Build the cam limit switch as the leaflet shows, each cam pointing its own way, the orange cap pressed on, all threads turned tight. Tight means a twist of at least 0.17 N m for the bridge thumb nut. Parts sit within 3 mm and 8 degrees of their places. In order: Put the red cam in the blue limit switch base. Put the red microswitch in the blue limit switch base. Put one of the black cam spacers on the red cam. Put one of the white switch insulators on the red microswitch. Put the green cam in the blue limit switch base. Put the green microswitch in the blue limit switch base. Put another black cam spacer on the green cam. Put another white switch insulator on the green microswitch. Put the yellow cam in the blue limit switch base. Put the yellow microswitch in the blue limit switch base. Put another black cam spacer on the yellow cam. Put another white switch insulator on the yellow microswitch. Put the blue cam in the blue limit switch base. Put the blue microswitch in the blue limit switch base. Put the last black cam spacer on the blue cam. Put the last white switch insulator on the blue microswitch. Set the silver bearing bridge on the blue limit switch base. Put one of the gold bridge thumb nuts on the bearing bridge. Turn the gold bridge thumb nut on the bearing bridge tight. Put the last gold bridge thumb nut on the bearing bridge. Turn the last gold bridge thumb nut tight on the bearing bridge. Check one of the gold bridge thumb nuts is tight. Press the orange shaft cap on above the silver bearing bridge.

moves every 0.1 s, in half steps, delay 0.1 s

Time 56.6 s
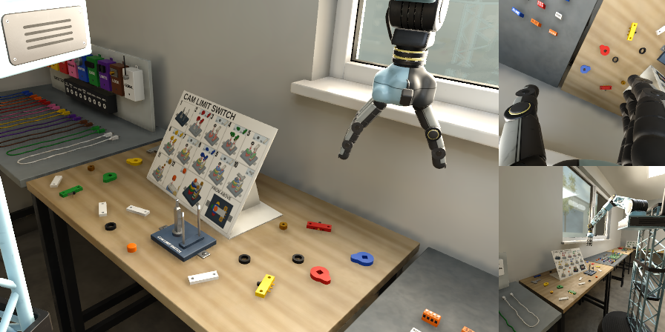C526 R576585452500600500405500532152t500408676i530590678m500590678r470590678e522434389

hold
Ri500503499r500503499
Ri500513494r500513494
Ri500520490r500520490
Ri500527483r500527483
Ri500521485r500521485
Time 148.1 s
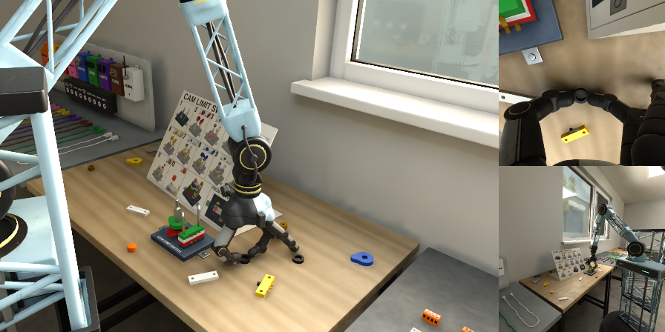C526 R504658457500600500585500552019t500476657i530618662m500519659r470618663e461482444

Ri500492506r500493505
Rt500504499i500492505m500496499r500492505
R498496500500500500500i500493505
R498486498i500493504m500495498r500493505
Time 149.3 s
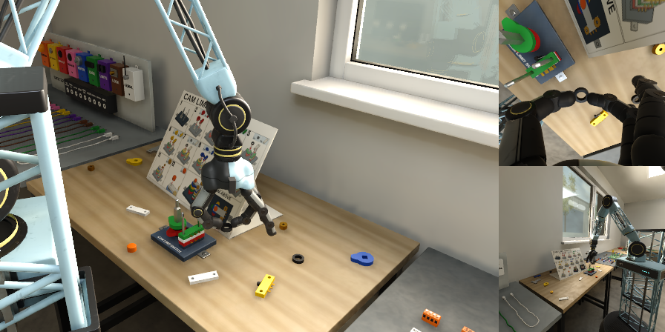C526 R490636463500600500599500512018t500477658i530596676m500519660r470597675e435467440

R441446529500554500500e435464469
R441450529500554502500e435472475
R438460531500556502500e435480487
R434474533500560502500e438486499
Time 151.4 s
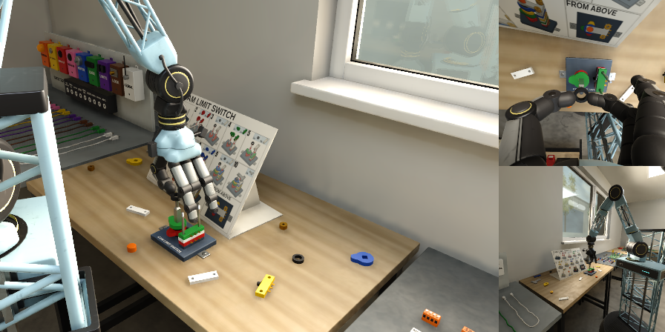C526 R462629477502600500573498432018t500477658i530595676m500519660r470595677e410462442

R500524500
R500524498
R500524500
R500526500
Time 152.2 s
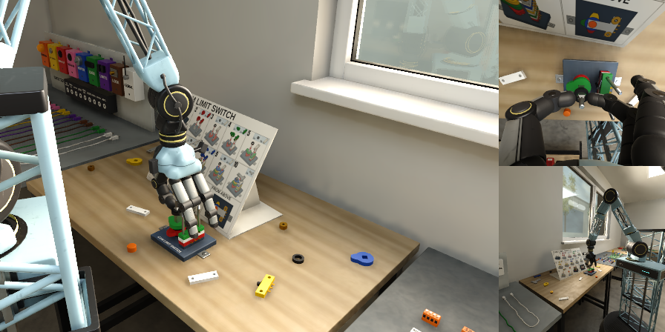C526 R462641477502600499573498432018t500477658i530595676m500519660r470595677e417468451

R500522500500500500500t500503498m500494497
Rt500501499m500498499
Rt500499500m500501500
hold
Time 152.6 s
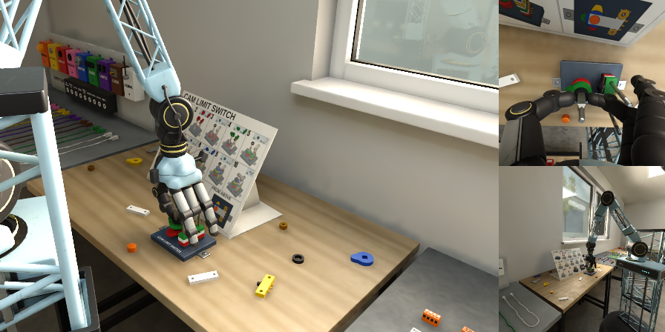C526 R462645477502600499573498432018t500477658i530595676m500519660r470595677e419470453

Rt500498500m500502500
Rt500496500i500512494m500504500r500512493
Rt500495500i500517491m500506500r500519490
Rt500497500i500520487r500520488
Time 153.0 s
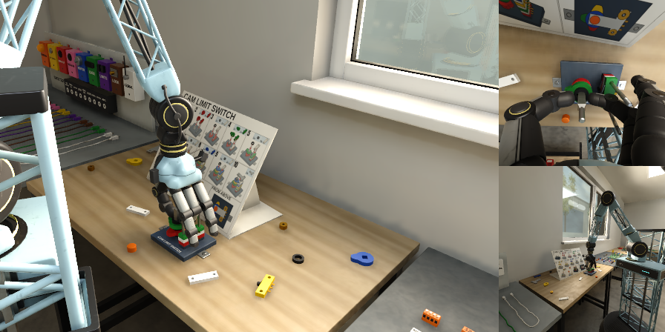C526 R462644477502600499573498432024t500475658i530601673m500522660r470601673e419470453

Ri500515489r500516489
Ri500513490m500501500r500510492
R500494500r500510492
R500482500i500505496r500505496
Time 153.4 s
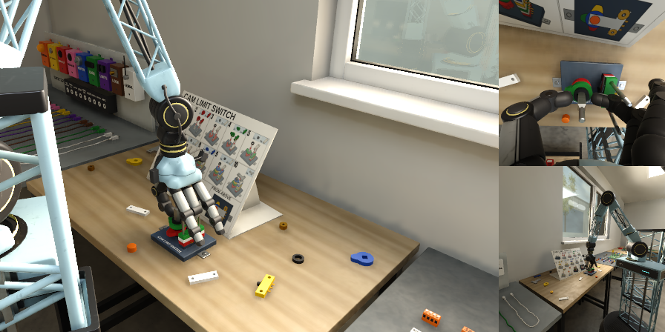C526 R462644477502600499573498432030t500473658i530621660m500525660r470620661e419470453

R500464500r500503497
R498444498
R500432498i500501499r500502498
R500426500r500504496
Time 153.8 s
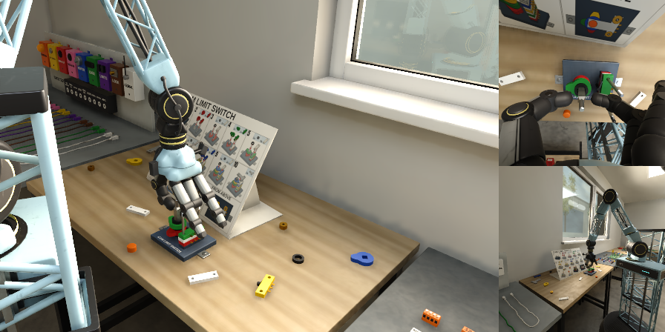C526 R462636477502600500573498432030t500472658i530624657m500525660r470622660e413464445

R505430484500506500500t500503500m500496500r500503497
R514438457500514500500t500501500i500499500m500497499r500502498
R524456423500526502500t500503499i500495504m500495498r500499500
R533478399500534502500t500502500i500501500m500498500r500503497
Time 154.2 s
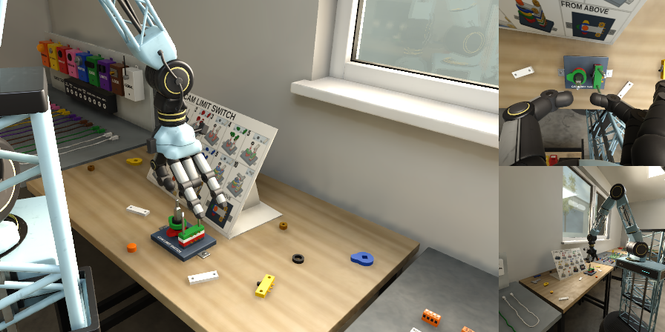C526 R464623471502600500569499427026t500474658i530623658m500523660r470621660e408458432

R535508392498536502500t500501500m500499500
R533542397498534502500t500502499i500498502m500496499r500504497e539510516
R528568411500530502500t500501500i500501500m500500501r500505495e549528558
R526582427500524500500t500501500i500499500m500498500r500504496e560542581
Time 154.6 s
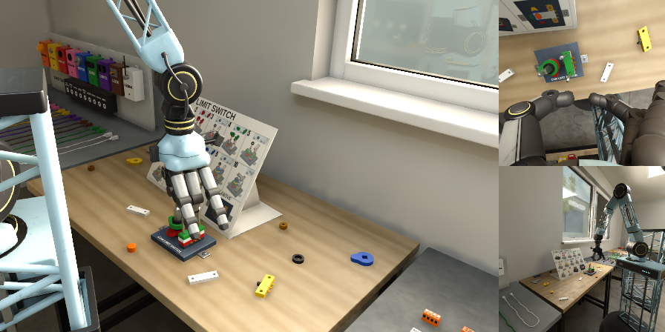C526 R471626451500600500549500413021t500476657i530623659m500520659r470621661e415459433

R521584437498520498500i500502498m500502501r500503497e568548579
R516578449498516498500e573550568
R512566461500514500500i500503497r500501499e568544549
R507546474500508500500i500505496e557530521
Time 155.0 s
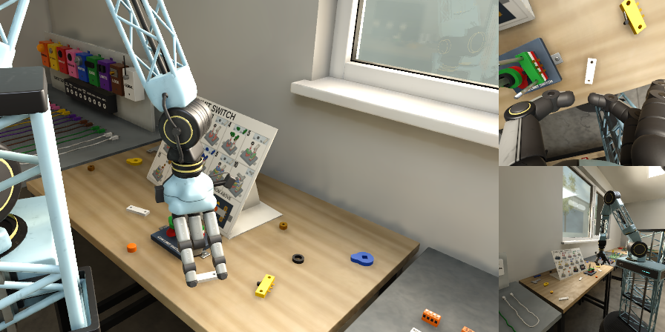C526 R475642439500600500537500407021t500476658i530621660m500521660r470624657e429468447

R505528484500504500500e544514498
R502512494500502498500i500503497
hold
hold
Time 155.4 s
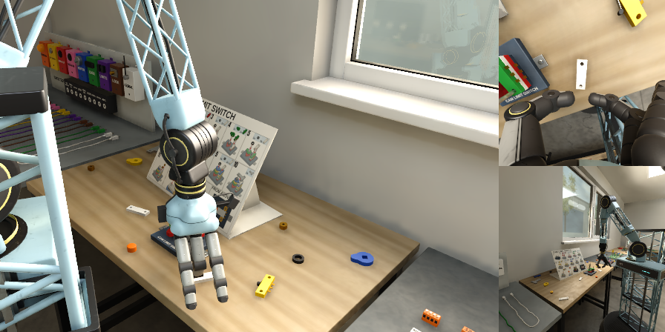C526 R476647436500600500534500406022t500476658i530625657m500521660r470624657e435470446

hold
hold
R500514500
R498526500
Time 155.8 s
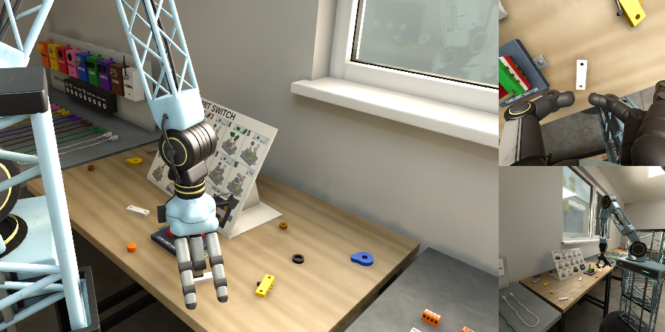C526 R476648436501600500534500406022t500476657i530625657m500521660r470624657e436471446

R500538500
R500540500
R498534500
R500522500t500502500m500498500
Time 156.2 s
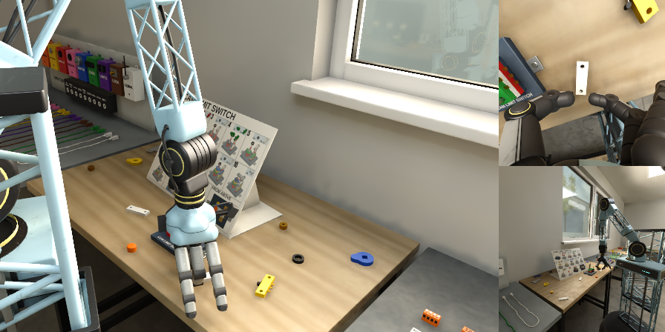C526 R475655436500600500534500406022t500476657i530625657m500521660r470624657e446475446

R500512500t500505500m500495500
Rm500495500
Rt500504500m500495500
Rt500499501m500499500
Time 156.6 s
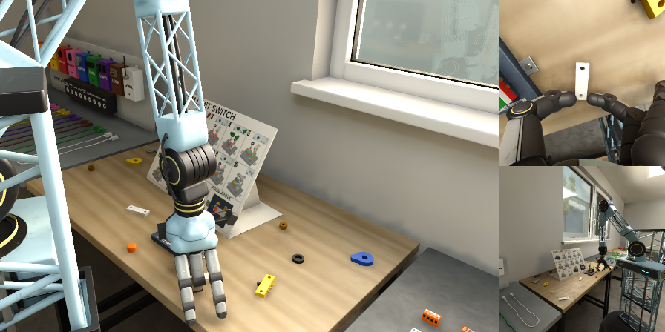C526 R476658436500600500534500406014t500480658i530625657m500517660r470624657e449476445

R500500500t500500499i500498501m500497498r500499502
Rt500501499i500493506m500495497r500495505
Ri500493506r500493506
Rt500503499i500493505r500493506
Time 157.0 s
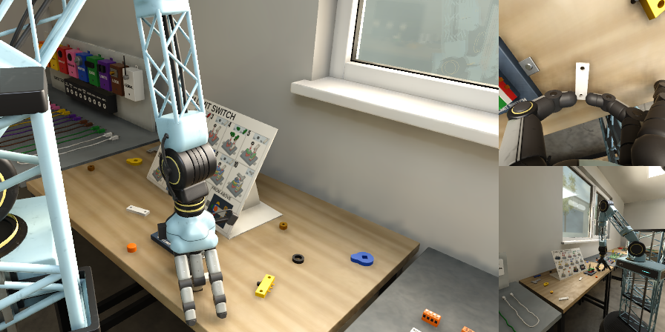C526 R476658436500600500534500406013t500480657i530621660m500516659r470622659e449476445

Ri500492506r500494505
Ri500492505m500495498r500493505
Rt500504498i500492505
R500496500i500492505m500494498r500495503
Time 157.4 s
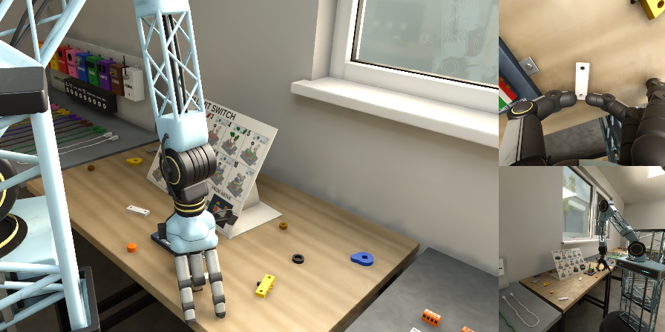C526 R476657436501600500534500406013t500480658i530613666m500516659r470613667e449476445

R500486500i500492505r500493505
R500470504i500492505r500492505
R498452506500498502500t500505498i500492504m500493497r500493504
R495438512500494500500i500493504r500497502e418462496
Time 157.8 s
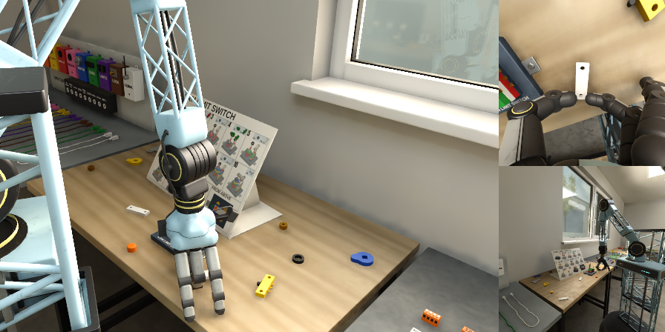C526 R476654437500600500534500406013t500480658i530605671m500516660r470605672e441473447

R493428518500490500500i500494504r500496502e417454474
R493424526500486500500i500495503e418450454
R488418535500482502500i500495502r500498501e419450442
R486416545500478500500r500498501e423452432
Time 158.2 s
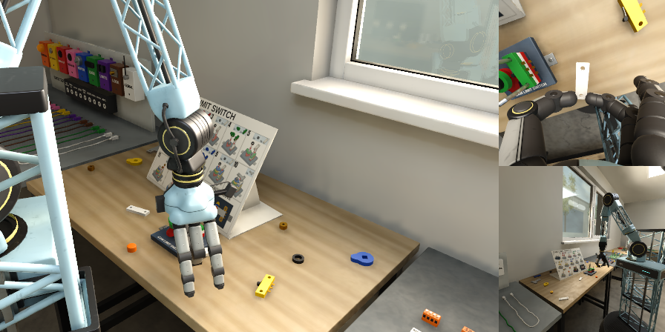C526 R474639441500600500541500409012t500480658i530597675m500516660r470600674e424463438

R483428561500468500500e435464445
R478448579498460500500e449480472
R476474583498458500500e468496498
R478490575500464500500
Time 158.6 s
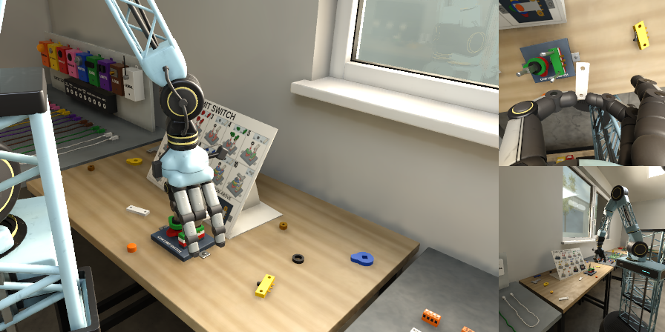C526 R471627451501600500558500418012t500480658i530595676m500516660r470599675e415458431

R486504549500474502500
R490512532502486502500
R495512514502494500500
R498506504502498500500
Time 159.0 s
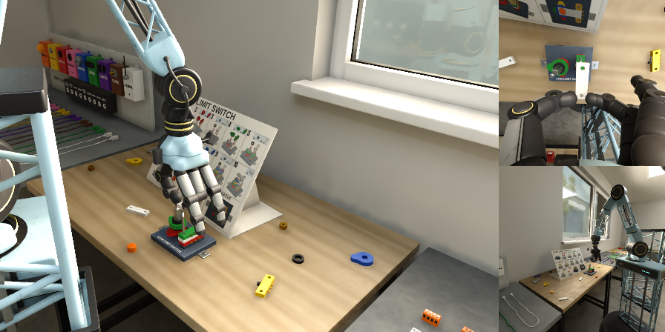C526 R467627463500600500572500431012t500480658i530594676m500516660r470599675e413459434

hold
hold
hold
hold
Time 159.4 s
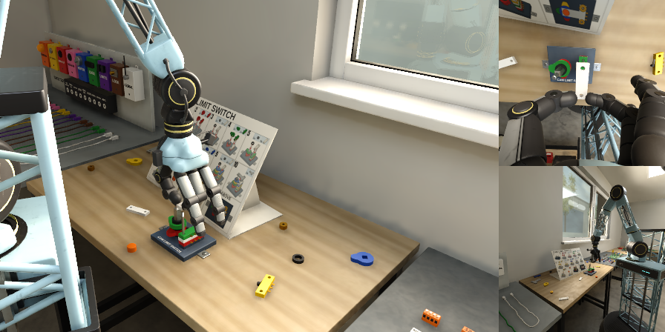C526 R467627463500600500573500432012t500480658i530594676m500516660r470599675e413459434

hold
R500504500498500498500
R500510500498500496500
R500514500
R502514500
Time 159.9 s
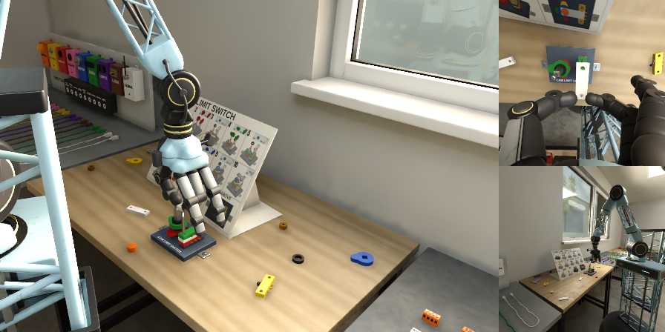C526 R467628463502600499573498432012t500480658i530594676m500516660r470599675e413460436

R502514498
R500516500
R498516500
R500514500
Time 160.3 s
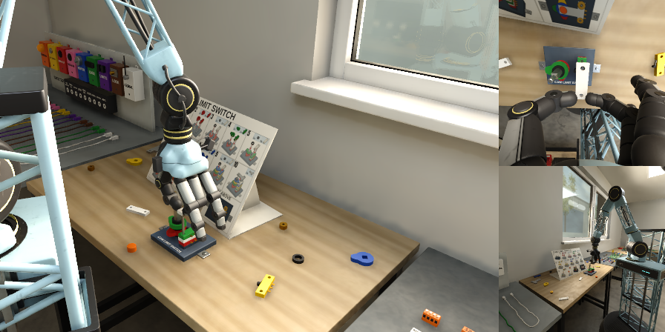C526 R467632463502600499573498432012t500480658i530594676m500516660r470599675e415461439

R500508500
hold
hold
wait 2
R500514500
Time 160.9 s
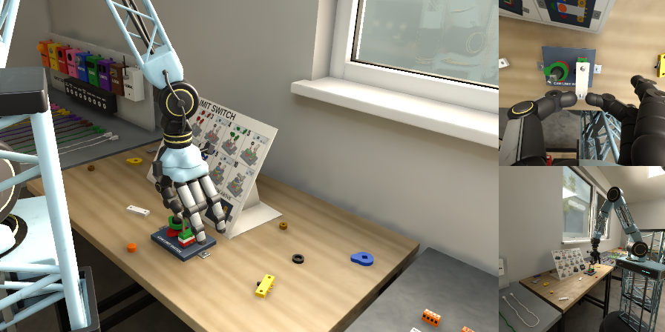C526 R467633463502600499573498432012t500480658i530594676m500516660r470599675e416462440

R498530500
R500546500
R500550500
R500542500
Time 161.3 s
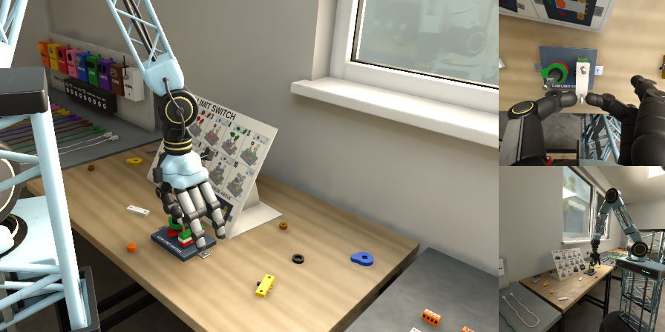C526 R467640463502600499573498432012t500480658i530594676m500516660r470599675e422466445

R498526500t500503498m500495498r500499500
R498510500t500501499m500498499
Rt500499500m500501500r500501500
Rr500501500
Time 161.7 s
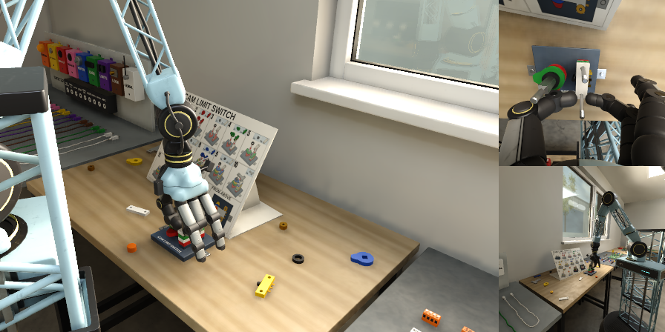C526 R467644463502600499573498432012t500480658i530594676m500516660r470598675e425468447

Rt500498500
Rt500496500i500513494m500504500r500510494
Rt500497500i500520489m500505500r500518489
Rr500519487
